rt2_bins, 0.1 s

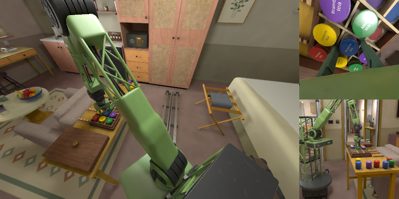R 662 136 60, 0 0 -100, -8 -100 0, 64. Base. Camera 8 147 753, 58 -42 -70, -59 -81 0

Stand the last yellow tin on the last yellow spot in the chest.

0 134 117 134 128 128 128 99 128 128 128
